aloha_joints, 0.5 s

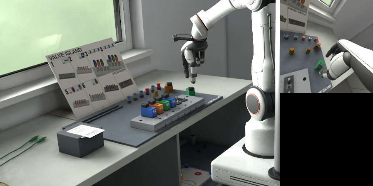R joints 29 -2 117 -23 34 14, 543 -269 103, 1 0 -100, 75 -66 0, 43, tips 21 22 177, 22 111 178, 9 62 105, -14 58 94, -30 56 84. Torso joints 403. Base. Camera -564 1422 656, 61 -74 -29, -78 -62 -8
[0.498, -0.036, 2.035, -0.405, 0.598, 0.247, 0.32, 0.021, 0.022, 0.177, 0.022, 0.111, 0.178, 0.009, 0.062, 0.105, -0.014, 0.058, 0.094, -0.030, 0.056, 0.084, 0.403, 0.000, 0.000, 0.000]

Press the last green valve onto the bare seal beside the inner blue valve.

[0.497, -0.026, 2.048, -0.452, 0.563, 0.320, 0.32, 0.021, 0.022, 0.177, 0.022, 0.111, 0.178, 0.009, 0.062, 0.105, -0.014, 0.058, 0.093, -0.030, 0.056, 0.084, 0.403, 0.000, 0.000, 0.000]
